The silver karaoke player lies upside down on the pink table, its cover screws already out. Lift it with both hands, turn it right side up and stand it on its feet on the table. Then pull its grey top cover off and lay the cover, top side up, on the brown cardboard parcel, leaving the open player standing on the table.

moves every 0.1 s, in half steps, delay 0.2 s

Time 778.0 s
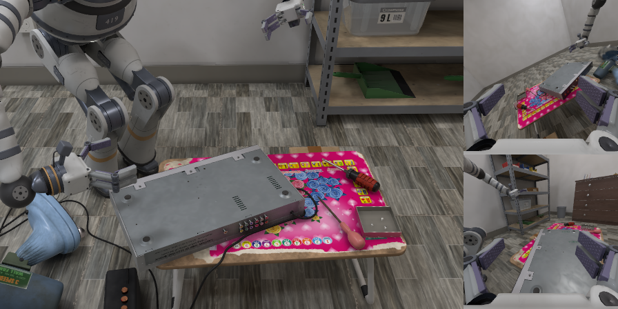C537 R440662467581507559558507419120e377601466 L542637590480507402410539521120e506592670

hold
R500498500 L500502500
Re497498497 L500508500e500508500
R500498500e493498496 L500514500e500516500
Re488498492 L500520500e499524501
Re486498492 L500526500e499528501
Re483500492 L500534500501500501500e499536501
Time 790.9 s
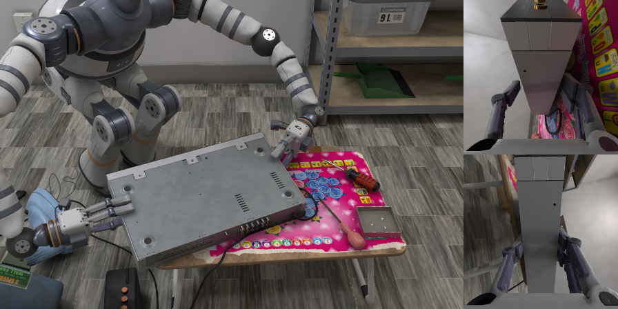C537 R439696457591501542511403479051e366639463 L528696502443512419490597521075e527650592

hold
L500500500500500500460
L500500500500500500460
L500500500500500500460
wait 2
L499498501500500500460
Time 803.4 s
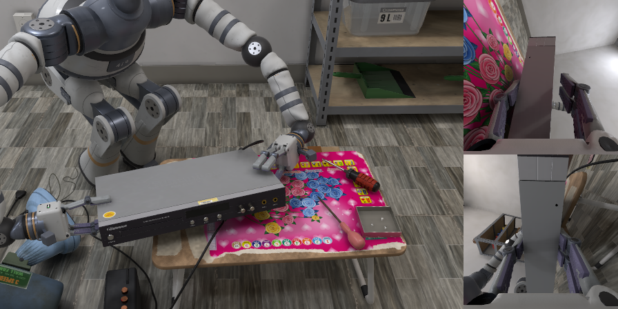C537 R427696457596501529506597477051e361632463 L523693484449504414483402505070e521648576

R500500497494502497500 L563494521520476494500
R503504494499502499500 L553488517515482492500
R503508491503502500500 L539456512509498479500
R503508491504502501500 L524418506503512462460
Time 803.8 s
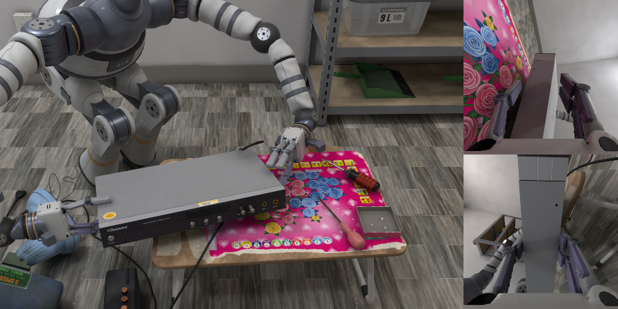C537 R427697457596501529504598481051e362633463 L534692487462516409479402492070e528638582

R501506493506502503500 L500406497500522450460
R503506494509502503500 L471420487498524449460
R509506503507504501500 L435458467500524450500
R515506514504504498500 L404492451500522453500
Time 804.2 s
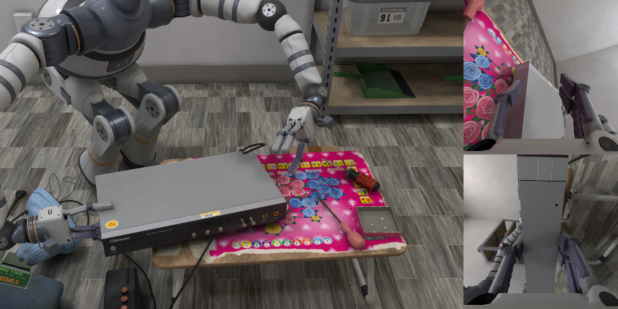C537 R428699455596504528498600495051e364634463 L533675486458530414447415496065e530621584

R529502533503508497500 L388514441500522456460
R542500548504510498500 L387514443499520458467
R547498558501512499500 L387514443499520458500
R548496559503510497500 L385514441499522458500
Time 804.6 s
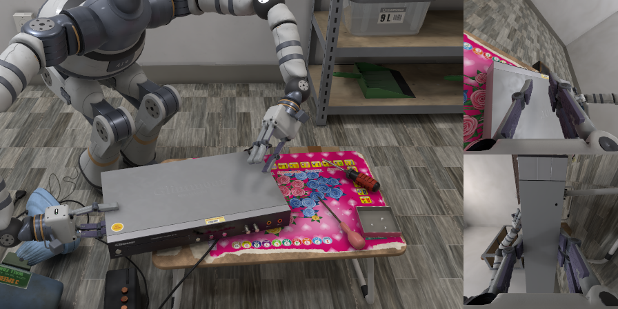C537 R432701460598503522497600498051e364634463 L515676476457542420427432504030e526614576

R544496558503510497500 L388514441499522458500
R544496558503508497500 L388512441499522458500
R538494550501508499500 L385514441496522458500
R531498540501504496500 L388512444496522458500
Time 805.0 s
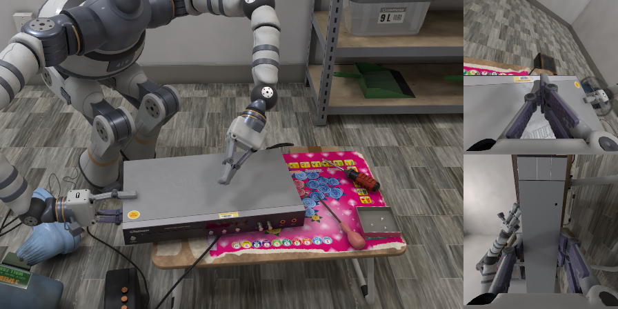C537 R441701471599504512496600499051e362635463 L493679465460553426412456517000e517610563

R518506522 L404510450496520463500
R507516510501496493528 L424508461495516470500
R503512503 L455504477497510483500
hold
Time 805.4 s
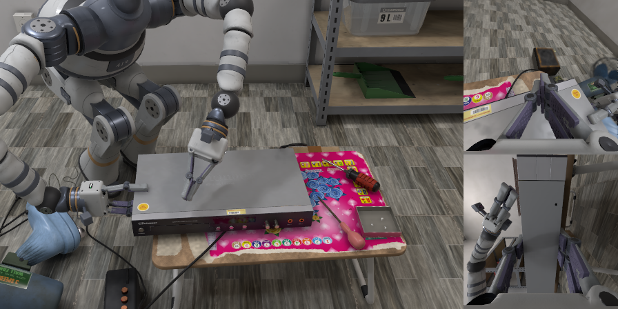C537 R445703476600502507498600500051e365638463 L473682455464561429407481531000e502608551

R503498503501496499500
hold
hold
R496504499
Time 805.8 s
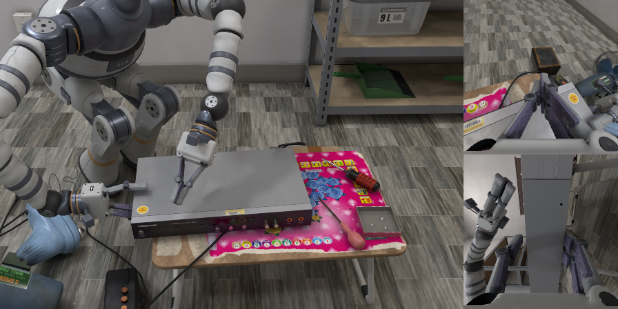C537 R445703476600500509500600500080e366639463 L471682454465562430407483532000e500608549

R481502493499500504500
R466500484500500508500 L499500499
R455496472499500513500 L499500499
R455496463499500516500
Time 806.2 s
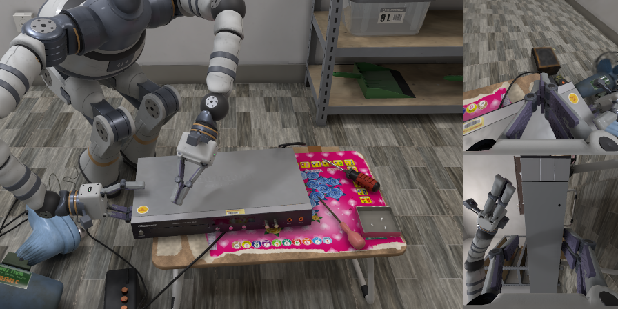C537 R441703474600504509496600500079e364637463 L471682454465562430407483532000e500608549

R463494460498500517500
R473496464498500517500
R487496476
hold
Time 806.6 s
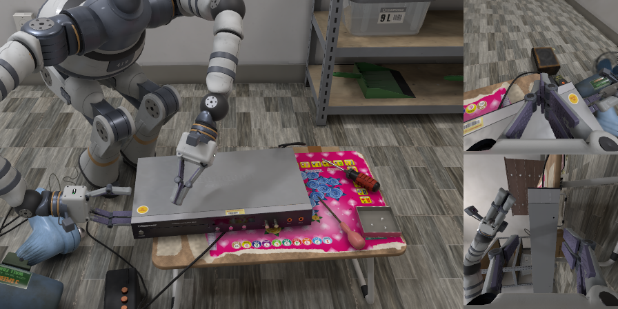C537 R435702468599514509486599499079e355630465 L471682454465562430407483532000e499608549

hold
R500500500500500500500
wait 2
R513506501
R526510502500502497500
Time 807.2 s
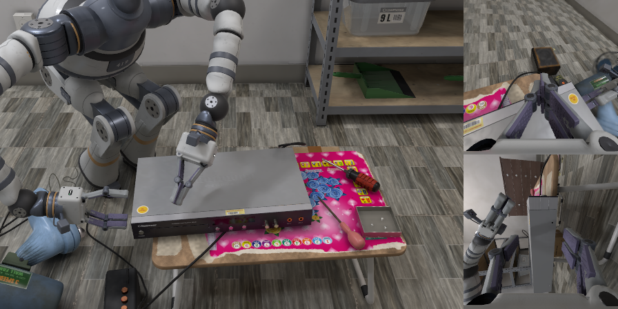C537 R434702467598516509484599499079e354629466 L471682454465562430407483532000e499608549

R528510502
R520506502500502497500
R510504501
hold
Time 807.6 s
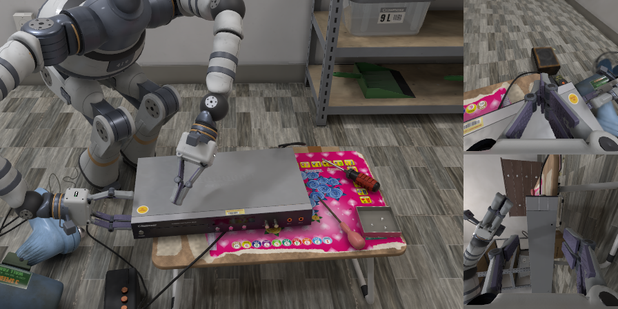C537 R438703467599514508486599499079e359632464 L471682454465562430407483532000e499608549

hold
R500500500500500500460
R500500500500500500460
R500500500500500500460
hold
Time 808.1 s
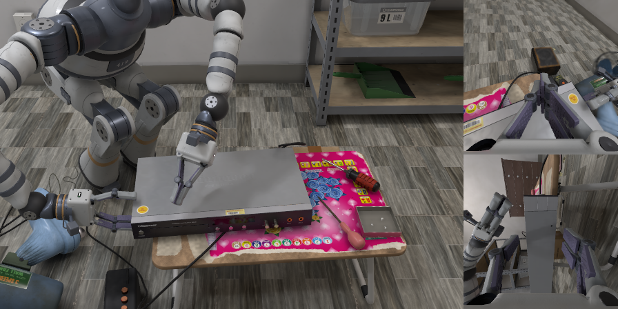C537 R439704467599514508486599499079e359632464 L471682454465562430407483532000e499608549

R500500500500500500460
R500500500500500500490
R500500500500500500490
R500500500500500500490
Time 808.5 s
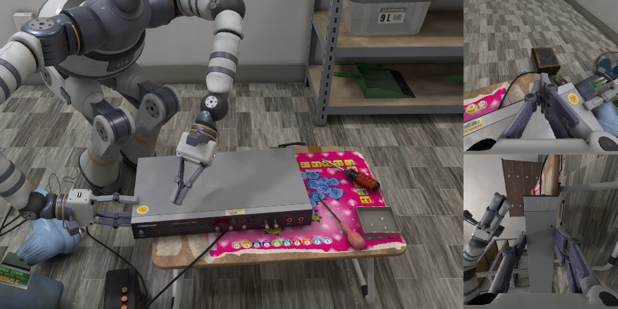C537 R439704467599514508486599499051e359632464 L471682454465562430407483532000e499608549

hold
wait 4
R500492500500500506500 L503504500
R503484500500500508500 L503508500
R510484501500500508500 L503512500
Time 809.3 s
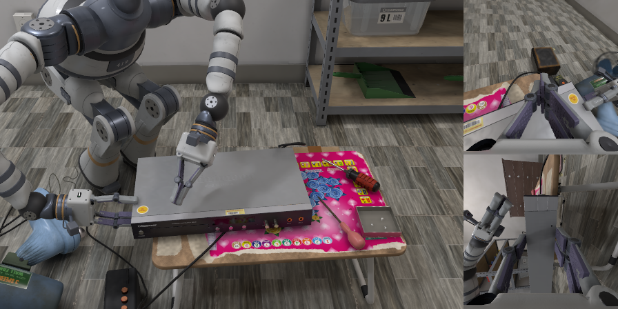C537 R439703467599514508486599499051e359632464 L471682454465562430407483532000e499608549

R520488502 L501516499
R531492502 L504520498500502500500
R541494503 L503522500
R538500503 L504520498
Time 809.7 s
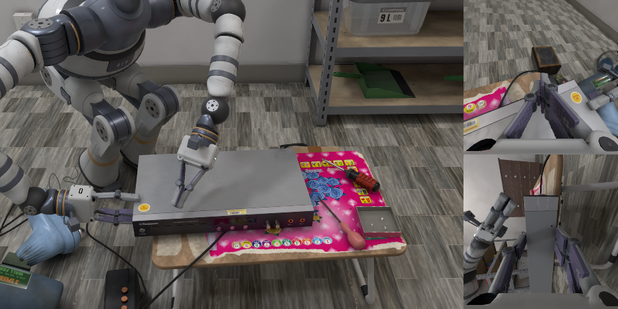C537 R441701467598518508482598499052e357629464 L472685453464562430407483533000e500611549

R530504503501500496500 L501518499
R517504502500498494500 L501522499
R507500501 L500524500
R504496501 L501520501
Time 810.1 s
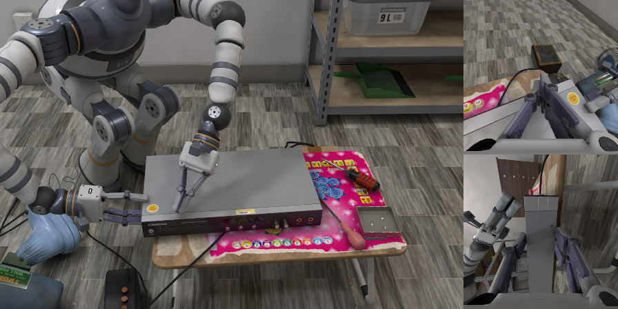C537 R445703467598517508483599499052e361631463 L472689453464562430407483533000e500615548

R506490503 L501514501
R506486503 L501516501
R506482503 L501518501
R504480501
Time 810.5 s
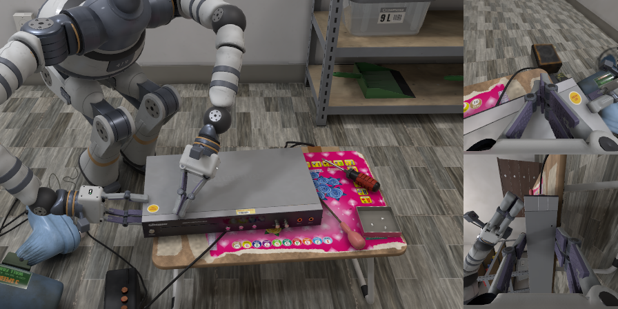C537 R445702467598518508482598499052e361631463 L472690453463561430407483533000e500616548

R504480501
hold
R504482501
hold
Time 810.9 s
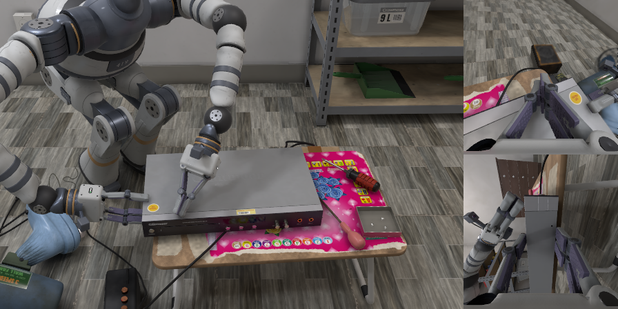C537 R445702467598518508482598500052e360630463 L472690453463561430407482533000e501616548

hold
R504480501
R504478501 L500522500
L500520500
R504490498
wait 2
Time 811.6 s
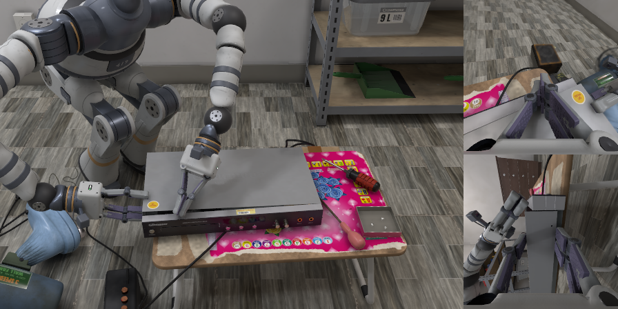C537 R445700468598519508481598499052e359629464 L472690453463561430407482533000e500617548

hold
R503496500503502497500 L500494500501500499500
R503500500504502501500 L500472500
R501500499504502501500 L500468500500500500500
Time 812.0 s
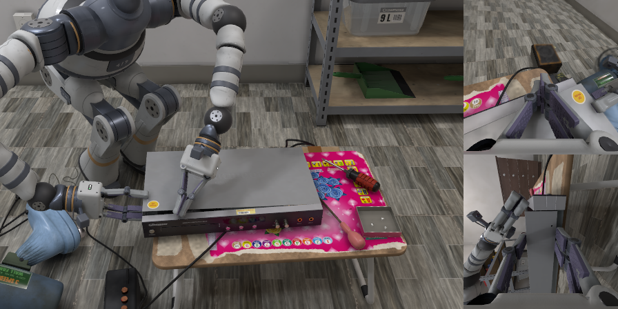C537 R445699468598519509481598500051e358628464 L472690453463561430407482533000e500616548

hold
hold
hold
R501500501506502500500 L507474534490510490500
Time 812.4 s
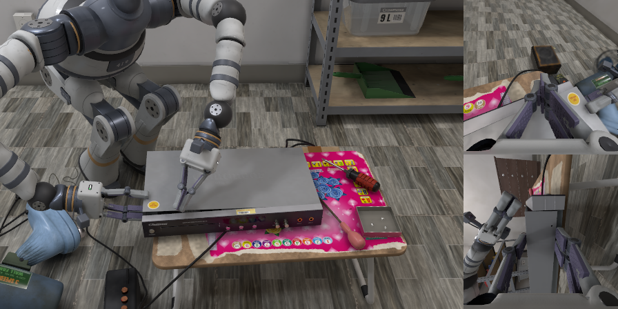C537 R446699468598519509481598501051e358628464 L472686453463561430407482533000e500612549

R501500501510502501500 L512448569477520481500
R503498503513502501500 L518436594468528473500
R503496503516502501500 L516446603465530470500
R502496504516502501500 L517456607464530469500
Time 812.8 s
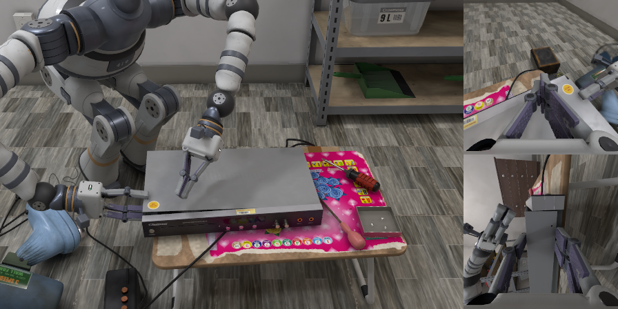C537 R445699468598519509481598503051e359628464 L474679464462557427410497544000e514610560

R500496503517500502500 L519458608464530469540
R500496503517500502500 L519462608464528466540
R501496501517502502500 L517466610464526463540
R500498503516502501500 L519472608462526462540
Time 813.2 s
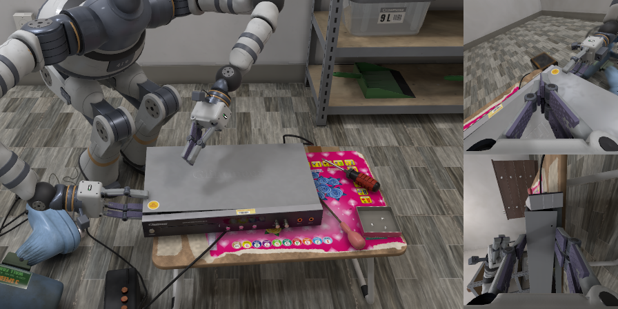C537 R445699468598519510480597512051e359628464 L479669488460546421425533557000e530613584

R501498501516502501500 L520478607462524462540
R501498501516502501500 L519492600463522460539
R501496501517500502500 L517504593463520457500
R501496501516502501500 L517518582462520456500
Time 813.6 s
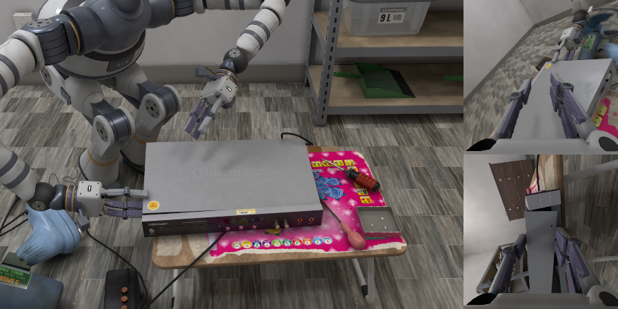C537 R445698468598518511480596518051e359627463 L482666506459537417444562555050e535619609

R501498501513502501500 L516530567463518457500
L514540552466516457500
L514546538469512457500
L513546524472510463500
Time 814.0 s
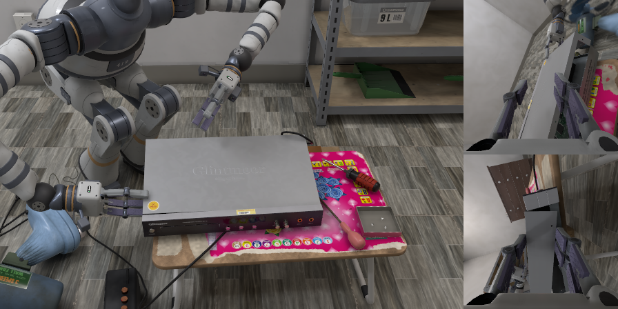C537 R445698468598518512480595524051e360627463 L485671520459528413472587542050e532633630

L512542514476508470500
L509530508484504479500
hold
hold
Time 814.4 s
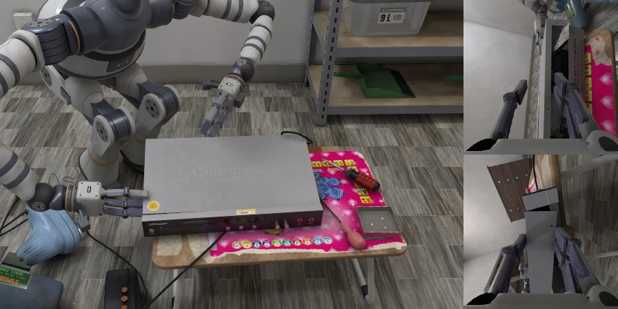C537 R445698468598518512480595524051e360627463 L487679524459523412495596527050e525647638

L500500500
hold
R501498501507500501500 L496504493
L484514474497500500500
L470522450494498500500
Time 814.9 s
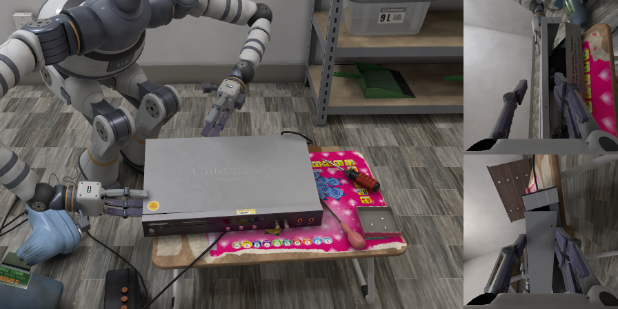C537 R445698468598518512480595524051e360627463 L487680523460523411495596527050e525647638

L461524428
L459522418
L464518422
L474514440
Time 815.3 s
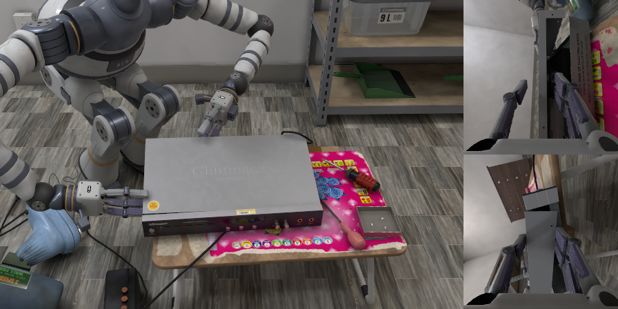C537 R445698468598518512480595524051e359627463 L480684511460520410495597524050e526655623

L486508465
hold
R501500501
L500500500500500500460
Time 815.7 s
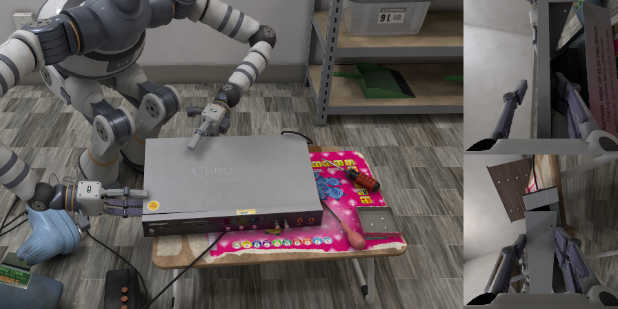C537 R445698468598518512480595524051e359627463 L477686502460520410495597524050e527656613

L500500500500500500460
L500500500500500500460
hold
hold
L500498500500500500465
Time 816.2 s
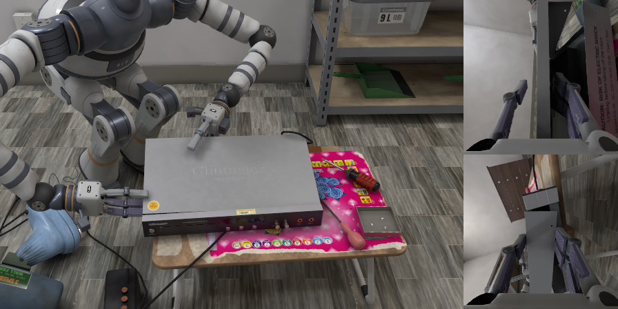C537 R445698469598518512480595524051e359627463 L477686503460520410495597524035e527656613

hold
hold
hold
hold
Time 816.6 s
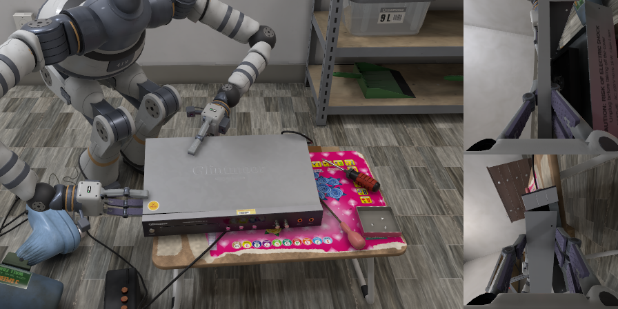C537 R445698469598518512480595525051e360627463 L477685502460519410495597523002e526657614

R500500500504500501533
hold
hold
hold
hold
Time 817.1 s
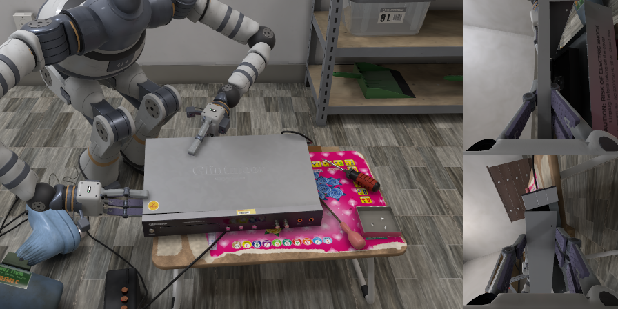C537 R445698469598518512480595525052e360627463 L477685502460519410495597523002e526657614

R500500500
hold
hold
R494500500 L500498500500500500500
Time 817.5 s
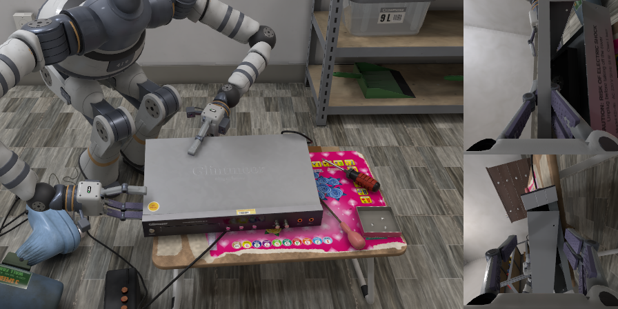C537 R446698469598518513479594526085e360627463 L477685502460520410496597523002e526656614

R477502498 L497490503494500497500
R455504496 L496480504487502496500
R428500495 L496470504476502494500
R408496493 L493464499467502488500
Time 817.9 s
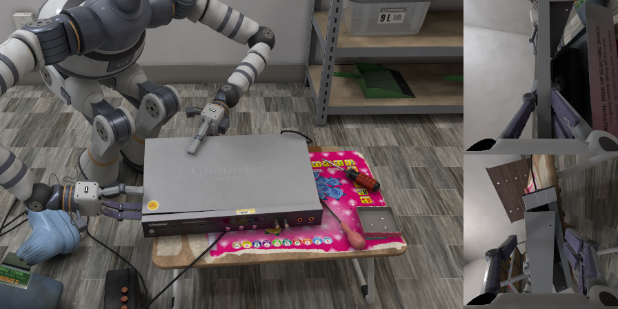C537 R441698468598518513479594526085e357627464 L477684503461517410495598521002e525659615

R399490490 L487460479464502488500
R405488493e386520583 L482458452470502488500
R419486495501500499500e394528592 L478454427480500489500
R433486495e426518573 L473440417488502489500
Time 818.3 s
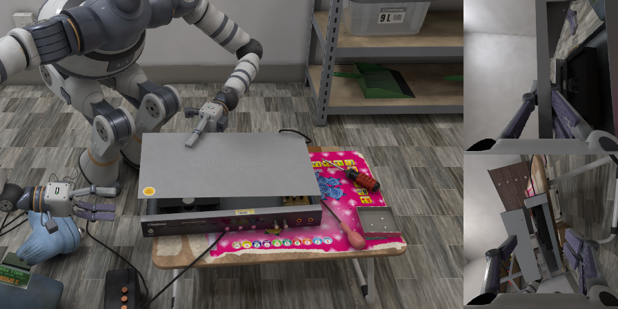C537 R423697467598518513479594526085e339627475 L475678499462500408495600502003e514673617

R462490497500500500500 L474424429
L482406450
L491394478
R500498500 L497392497e561374461
